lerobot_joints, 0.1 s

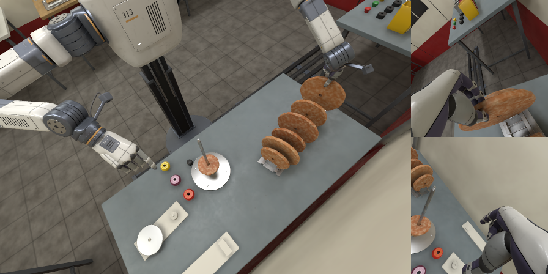R joints 97 84 -103 131 -116 44 -147, 469 -274 1125, 13 6 -99, 90 41 14, 60, tips 15 -5 124, 15 98 125, 6 43 74, -10 41 66, -21 39 59. L joints 85 47 -123 56 -105 73 -57, 577 563 936, 1 -4 -100, 25 -97 4, 8, tips 10 -23 127, 20 -46 118, 5 -47 117, -10 -38 59, -21 -38 54. Torso joints 831. Base. Camera 797 -174 1634, -45 17 -87, 59 80 -15
{"right_j1.pos": 97.1, "right_j2.pos": 84.5, "right_j3.pos": -103.2, "right_j4.pos": 131.3, "right_j5.pos": -116.3, "right_j6.pos": 44.4, "right_j7.pos": -146.9, "right_grip.pos": 63, "right_thumb_x.pos": 14.8, "right_thumb_y.pos": -4.6, "right_thumb_z.pos": 124.2, "right_index_x.pos": 15.2, "right_index_y.pos": 98.0, "right_index_z.pos": 125.4, "right_middle_x.pos": 6.0, "right_middle_y.pos": 43.2, "right_middle_z.pos": 73.8, "right_ring_x.pos": -10.0, "right_ring_y.pos": 40.6, "right_ring_z.pos": 66.0, "right_little_x.pos": -21.4, "right_little_y.pos": 39.3, "right_little_z.pos": 59.2, "left_j1.pos": 85.0, "left_j2.pos": 47.3, "left_j3.pos": -123.4, "left_j4.pos": 55.8, "left_j5.pos": -104.6, "left_j6.pos": 73.5, "left_j7.pos": -57.3, "left_grip.pos": 8, "left_thumb_x.pos": 10.3, "left_thumb_y.pos": -23.3, "left_thumb_z.pos": 127.0, "left_index_x.pos": 20.3, "left_index_y.pos": -45.5, "left_index_z.pos": 118.4, "left_middle_x.pos": 4.6, "left_middle_y.pos": -47.0, "left_middle_z.pos": 117.1, "left_ring_x.pos": -9.8, "left_ring_y.pos": -37.9, "left_ring_z.pos": 59.1, "left_little_x.pos": -21.1, "left_little_y.pos": -37.7, "left_little_z.pos": 54.4, "t1.pos": 830.6, "forward.pos": 0.0, "left.pos": 0.0, "turn_left.pos": 0.0}

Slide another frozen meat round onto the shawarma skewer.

{"right_j1.pos": 97.1, "right_j2.pos": 84.6, "right_j3.pos": -103.2, "right_j4.pos": 131.3, "right_j5.pos": -116.3, "right_j6.pos": 44.3, "right_j7.pos": -147.0, "right_grip.pos": 63, "right_thumb_x.pos": 14.9, "right_thumb_y.pos": -4.4, "right_thumb_z.pos": 124.0, "right_index_x.pos": 14.9, "right_index_y.pos": 98.8, "right_index_z.pos": 124.8, "right_middle_x.pos": 6.0, "right_middle_y.pos": 43.0, "right_middle_z.pos": 74.0, "right_ring_x.pos": -10.1, "right_ring_y.pos": 40.4, "right_ring_z.pos": 65.8, "right_little_x.pos": -20.8, "right_little_y.pos": 39.6, "right_little_z.pos": 59.3, "left_j1.pos": 84.3, "left_j2.pos": 47.0, "left_j3.pos": -123.2, "left_j4.pos": 55.0, "left_j5.pos": -104.4, "left_j6.pos": 72.9, "left_j7.pos": -57.6, "left_grip.pos": 0, "left_thumb_x.pos": 9.5, "left_thumb_y.pos": -64.9, "left_thumb_z.pos": 113.4, "left_index_x.pos": 19.2, "left_index_y.pos": -30.2, "left_index_z.pos": 108.2, "left_middle_x.pos": 5.9, "left_middle_y.pos": -30.7, "left_middle_z.pos": 104.0, "left_ring_x.pos": -9.9, "left_ring_y.pos": -37.9, "left_ring_z.pos": 58.8, "left_little_x.pos": -20.6, "left_little_y.pos": -37.7, "left_little_z.pos": 55.1, "t1.pos": 830.8, "forward.pos": 0.0, "left.pos": 0.1, "turn_left.pos": 0.0}
